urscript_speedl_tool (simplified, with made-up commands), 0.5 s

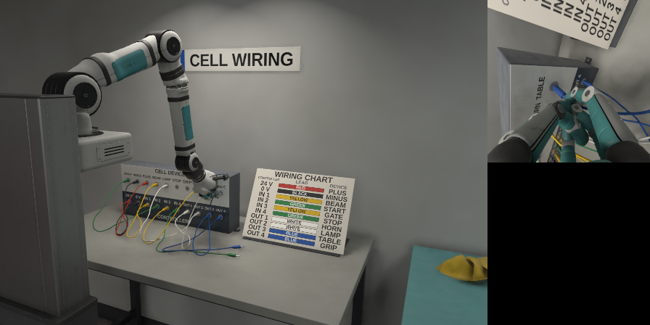R -115 464 1582, 35 69 64, -78 59 -20, 16, tips 0 28 98, 5 -3 141, -7 -11 122, -5 4 141, -26 -8 109. Base. Camera 643, 0 20 98, 100 -1 0

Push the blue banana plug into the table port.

speedl(in_tool([-0.008, -0.007, 0.013, 0.00, 0.00, 0.00]), a=5)
rq_move(230)
set_thumb([0.000, 0.000, 0.000])
set_index([0.000, 0.000, 0.000])
set_middle([0.000, 0.000, 0.000])
set_ring([0.002, -0.001, -0.003])
set_little([0.000, 0.000, 0.000])
set_base([0.000, 0.000, 0.000])
